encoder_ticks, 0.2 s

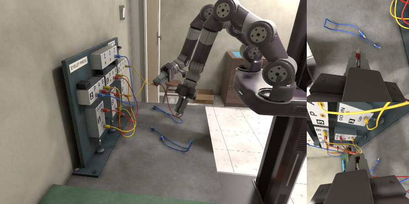R joints 0 39 15 109 -53 -54 84, 565 -40 216, 63 66 -41, -1 -52 -85, 13. L joints -28 35 14 115 108 -29 -21, 431 107 129, 31 35 -88, 87 -48 11, 12. Torso joints 684. Base. Camera 429 1015 592, 13 -90 -42, -99 -14 0
2043,2487,2223,3286,1445,1429,3007,13,1729,2441,2205,3361,3271,1724,1812,12,684,0,0,2048

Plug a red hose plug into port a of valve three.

2051,2631,2185,3120,1414,1336,3161,0,1768,2384,2147,3378,3283,1842,1685,0,684,0,0,2048
